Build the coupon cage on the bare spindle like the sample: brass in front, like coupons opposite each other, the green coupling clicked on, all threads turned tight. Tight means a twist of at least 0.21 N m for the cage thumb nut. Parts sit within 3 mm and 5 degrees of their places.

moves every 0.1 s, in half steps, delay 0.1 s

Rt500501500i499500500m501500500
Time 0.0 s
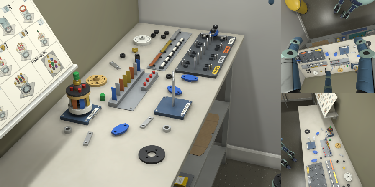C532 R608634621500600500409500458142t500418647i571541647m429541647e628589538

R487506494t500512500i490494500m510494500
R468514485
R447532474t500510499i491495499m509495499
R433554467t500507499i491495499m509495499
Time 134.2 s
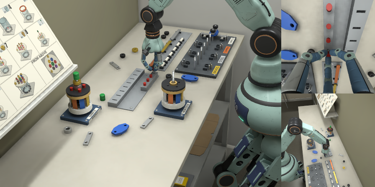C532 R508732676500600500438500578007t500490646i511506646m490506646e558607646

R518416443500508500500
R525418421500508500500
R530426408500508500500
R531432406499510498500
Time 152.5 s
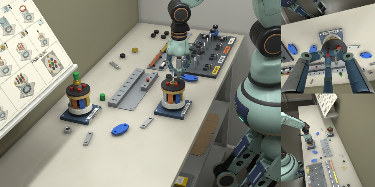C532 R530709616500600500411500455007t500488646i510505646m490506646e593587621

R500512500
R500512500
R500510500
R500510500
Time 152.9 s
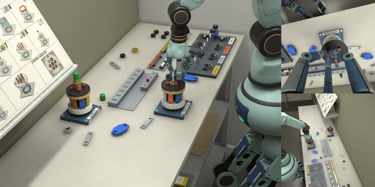C532 R530711616500600500411500455007t500488646i510505646m490506646e592588621

R500510500
hold
Ri490495494m509493494
hold
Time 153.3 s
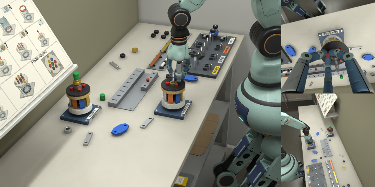C532 R530713616500600500411500455007t500488646i510505646m490506646e590588621

hold
R500498500t500504498i495497497m505497497
Rt500501500i500500501m500501500
R500498500t500498500i502501500m498501500
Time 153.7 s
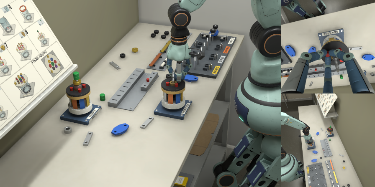C532 R530713616500600500411500455008t500488646i509506646m489506646e590588621

R500492500t500496500i503502500m497502500
R500470500
R500448500500498500500t500499500i502501500m499501500
R499430503500488500500t500498500i504502500m497502500
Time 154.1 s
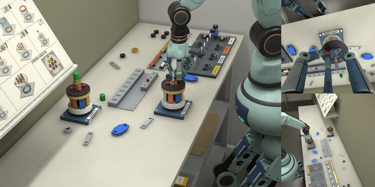C532 R530710616500600500411500455014t500484646i512507646m486508646e593588621

R496428512500474500500t500498500
R482454542500458500500
R468492571499444498500t500498500
R458528588499434498500t500499500
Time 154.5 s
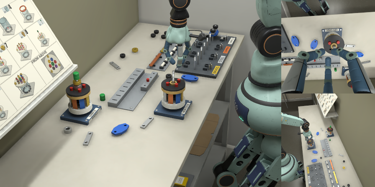C532 R529697620499600500421500439020t500482646i515509646m484509646e601586622

R454552589500430500500
R455564587501428502500
R455568582503428501500
R452572579503428501500
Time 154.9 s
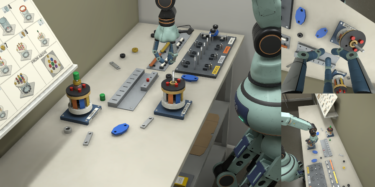C532 R520706638500600499460499408022t500481646i516509646m484510646e586589625

R449576572501430502500
R446576565501432502500
R447572556503436501500
R453560538503446503500
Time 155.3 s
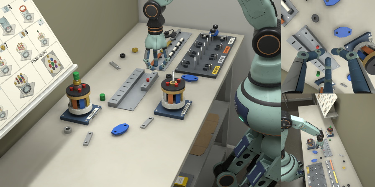C532 R509721654501600499511499401022t500481646i516509646m484510646e567598633

R463542521501462502500
R480524508501480502500
hold
hold
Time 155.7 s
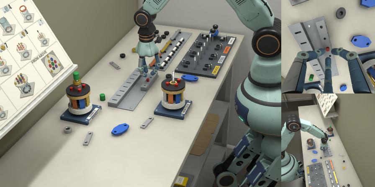C532 R501730660501600500540499408022t500481646i516509646m484510646e557606638

hold
R500516500
R500530500
R500532500
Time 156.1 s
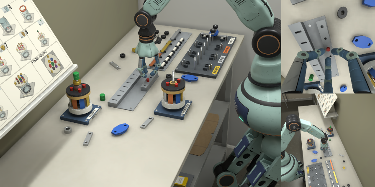C532 R501732660500600500540500408022t500481646i516509646m484510646e556606638

R500526500t500504500i497498500m504498500
R502516499
R500506500t500504500i497498500m504498500
R500502500t500504500i496498500m504497500
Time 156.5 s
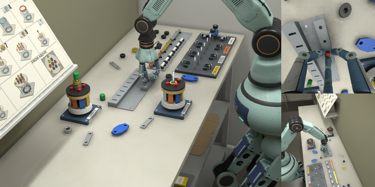C532 R501737660500600500540500408016t500484646i514508646m486508646e553609639

Rt500504500i496498500m504497500
Rt500504500i496498500m504497500
Rt500501499i499499499m502499499
Rt500504497i495497496m506497496
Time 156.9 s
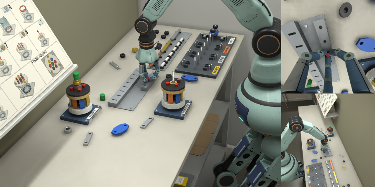C532 R501737660500600500540500408010t500487647i511507647m489506647e553609639

Rt500507496i491495494m510495494
R500496500t500508496i489494494m510494494
R500474500i490495495
R501448497
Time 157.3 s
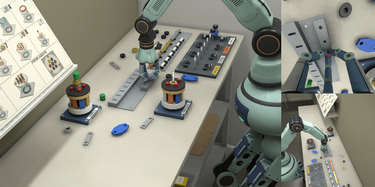C532 R501737660500600500540500408008t500488646i510506646m490506646e553609639

R510424481500498500500
R520412458
R532412434500496500500
R541424419
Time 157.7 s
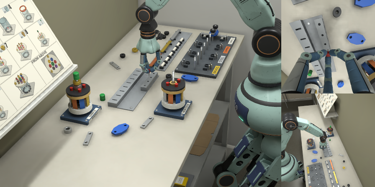C532 R503722655500600500541500409008t500488646i510506646m490506646e563601634

R545436409499496498500
R548448403499496498500
R551464400499496498500
R550480405
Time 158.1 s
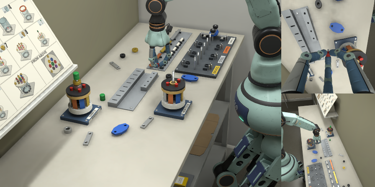C532 R513708636499600501544501410008t500488646i510506646m490506646e580591625

R541498425
R529510448
R515512473
hold
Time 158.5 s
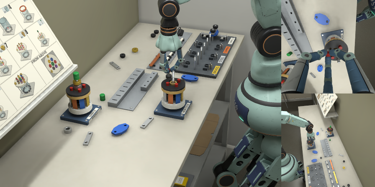C532 R522706620500600501544501410008t500488646i510506646m490506646e589589622

hold
R500500500
hold
R500504500
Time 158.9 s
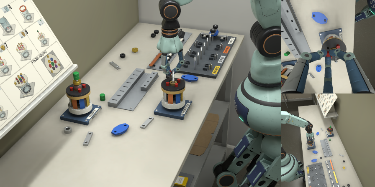C532 R522707619500600500544500410008t500488646i510506646m490506646e589589621

R498508501
R498508501
R498508501
R501508502
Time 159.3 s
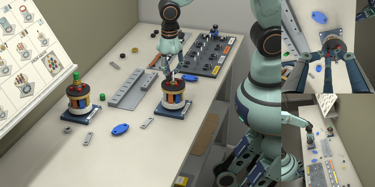C532 R522708619500600500544500410008t500488646i510506646m490506646e587589621

R501510502
R500510500
R499510498
R500510500
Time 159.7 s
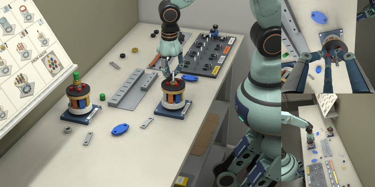C532 R522710619500600500544500410008t500488646i510506646m490506646e586589621

R500510500
R500510500
R500510500
R500506500
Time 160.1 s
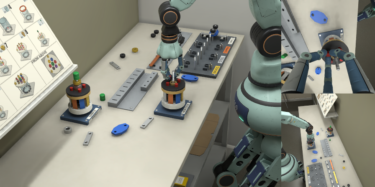C532 R522713619500600500544500410008t500488646i510506646m490506646e584590621

R500502500
hold
hold
Rt500504498i496497498m505497497
R500498500t500499500i499500500m501500500
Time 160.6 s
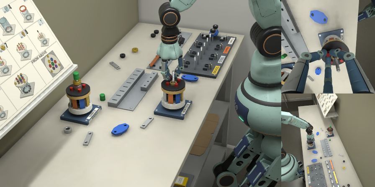C532 R522713619500600500544500410008t500488646i510506646m490506646e584590621

R500496500t500498500i502501500m498501500
R500492500t500497500i503502500m497502500
R500470500
R497446499i501501500m498501500
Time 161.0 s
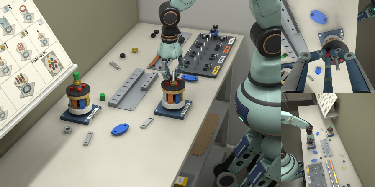C532 R522712619500600500544500410012t500486646i512507646m488507646e585590621

R490426496t500499500i501501500m498501500
R480420487500508500500t500498500i501501500
R465442477500530500500
R452468467501554502500t500493501i506503501m494503501
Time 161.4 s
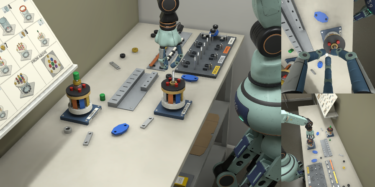C532 R520698618500600500542500409016t500484646i514508646m486508646e592588621

R441486459500574504500t500487501i512507501m488507501
R435494455499586509500t500488500m489506500
R430500455499590513500
R431504457500588517500
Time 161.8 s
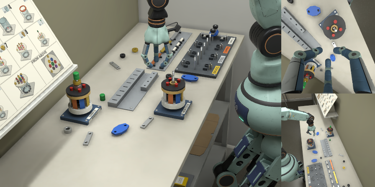C532 R508693609497600501492501400039t500472647i523514647m476513647e585590620

R434508458497586520500m499501500
R436510459494584524500
R437512461493582525500
R435514461491580527500
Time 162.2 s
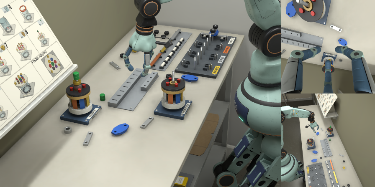C532 R492694600485599506434494426045t500470646i526515647m474515647e577593616

R436518463488580529500
R437520465484578530500
R437524467482578531500
R437526467480576532500
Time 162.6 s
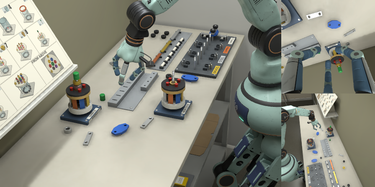C532 R478698592470595512406473477045t500469646i526515647m474515647e569598610

R434528470475578534500
R434532470473578535500
R436536474468576534500
R434538475466574533500
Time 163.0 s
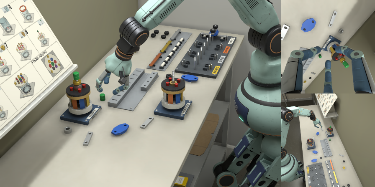C532 R463704586457588518419453536045t500469646i526515647m474515647e559605604

R434540479462576530500
R432546482458576530500
R439546488460568524500
R444546494464558519500
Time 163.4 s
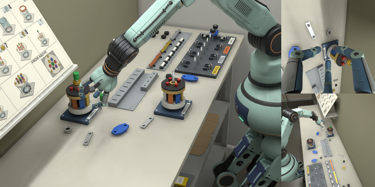C532 R449712581448583521464457583045t500469646i526515647m474515647e549616598

R439558498477536511500
R432572501490514506500
R440568507
R458552508501500502500
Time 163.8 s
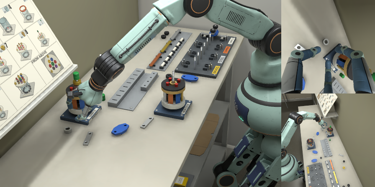C532 R435725580447582521493471595045t500469646i526515647m474515647e538631595

R480526508
hold
hold
hold
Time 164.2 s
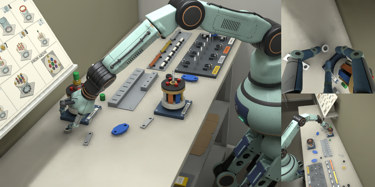C532 R429732581447582522494471595045t500469646i526515647m474515647e534639595

R492512501
R483526505
R480534508
R478534509
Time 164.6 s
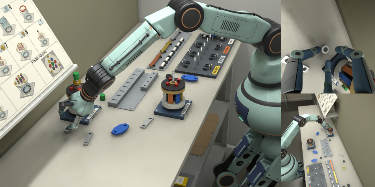C532 R428734582447582522494471595045t500469646i526515647m474515647e533642595

R480530508
R483524507t500504500i495497499m504498500
R491514504
Rt500504500i495497500m504497500
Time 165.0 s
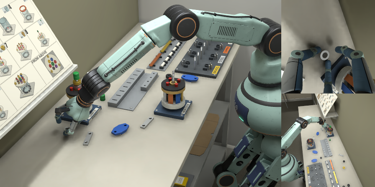C532 R423741583447582522494471595043t500470646i525515647m474515647e529650595

R500502500t500504500i496497500m504497500
Rt500504500i496498500m504497500
Rt500499500i496497500m501500500
R500500500i496498500
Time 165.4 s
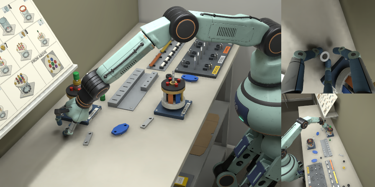C532 R423741583446582522494471595032t500475646i519511647m479513647e529651595

Ri496498500m499500499
Ri496497500
Ri496497500
Ri496497500
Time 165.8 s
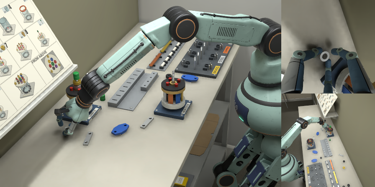C532 R423741584446582522494471595030t500474646i515509647m478513646e529651595

Ri495498500
Ri495498500
Ri495497500
Ri495497499
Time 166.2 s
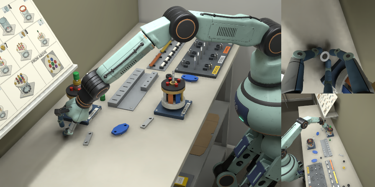C532 R423741583446582522494471595026t500474646i510506647m478513646e529651595

Ri495497499
Rt500502500i497498498m503498499
Rt500504499i496498497m505497498
R500498500
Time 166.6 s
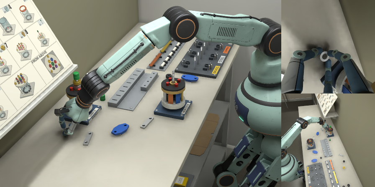C532 R423741583446582522494471595022t500474646i505503646m478513646e529651595

Rt500504499m505497499
Rt500504499i498498499m505496499
R500500500t500505498i497498498m506495498
Rm506495497
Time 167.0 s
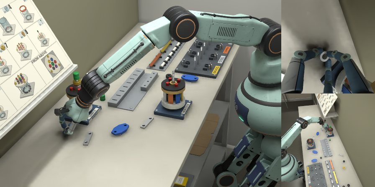C532 R423741583446582522494471595019t500475646i503502645m480512646e529650595

hold
Rt500505498
R500498500
R504486499t500506498
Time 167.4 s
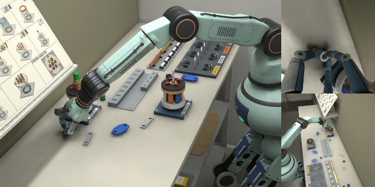C532 R423741583446582522494471595018t500476646i503502644m480512646e529650595

R510474498i496498498
R530474494m506495497
R549476493
R566484497t500506498i496497498m506494497
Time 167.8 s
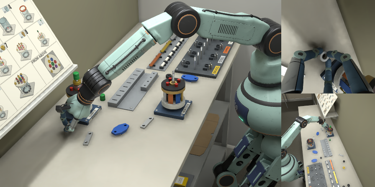C532 R426737583446582522494471595018t500476646i503502645m480512646e531645595

R575494505t500507497i495497497m507493496
R580498511t500508497m508493496
R577498521
R573498531
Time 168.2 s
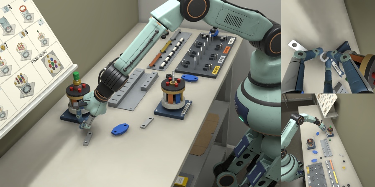C532 R441735583446581521493471595017t500476646i503502645m481512645e538631596

R569498539
R565502545
R561506549
R544510541500500496500
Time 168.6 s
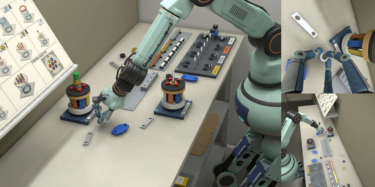C532 R456735591446581521494471595017t500476646i503502645m481512645e545620600

R522508522
hold
hold
hold
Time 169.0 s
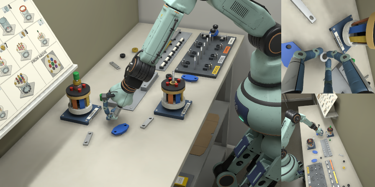C532 R462736597447582521493471595017t500476646i503502645m481512645e547617602

hold
R498504501499502496500
R498510501497500493500
R498514501494500491500i496496497m507492496
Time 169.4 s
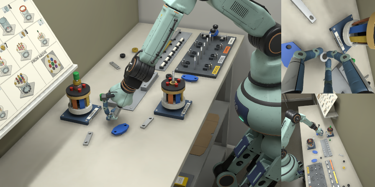C532 R462737597448583521493471595017t500476646i503502645m481512645e546618602

R497516499495500493500
R497514499498500494500
R500512500
R501508502
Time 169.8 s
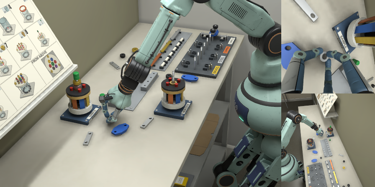C532 R462740597453586519492474596017t500476646i503501645m480511645e544620603

R501506502t500506498i497498498m506494497
Rt500502499i499499499m502498499
Rt500499500i501501500m499501500
Rt500497500i503502500m497501500
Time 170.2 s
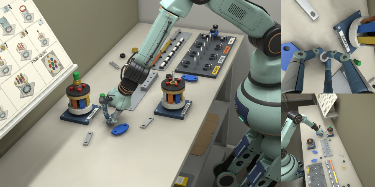C532 R462741597453586519492474596018t500475646i503501645m480512645e544621603

Rt500495500i505503500m496502500
Rt500492500i520511501m493504500
Rt500496501i520511502m495503501
Rt500501501m499500501
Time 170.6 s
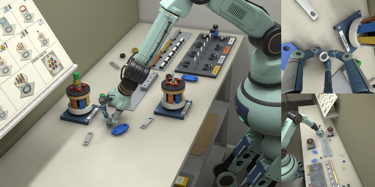C532 R462741597453586519492474596030t500470646i509505645m476514646e544621603

Rt500503501i507505501
R500500500
R500498500i501501500
R500492500499500498500
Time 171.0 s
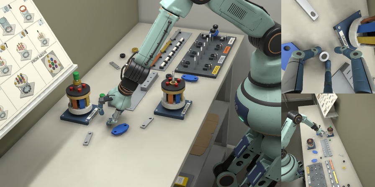C532 R462741597453586519492474596042t500471647i524514646m474514647e544621603

R500484500499500496500
R501476502496500491500
R501474502494500485500
R500474500491500478500
